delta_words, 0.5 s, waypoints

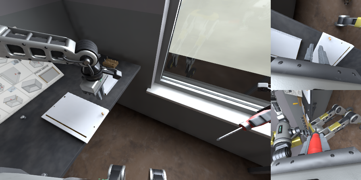R 361 324 134, -88 34 -32, 31 94 16, 27. L -154 384 287, -6 100 2, -26 1 -96, 17. Base. Head 5 50. Camera 1277, 0 77 64, 100 0 0

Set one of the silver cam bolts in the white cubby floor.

R right 0 close 10 L left 23 up 2 away 150 tipaway 8 cw 30 tipleft 10 B500500500
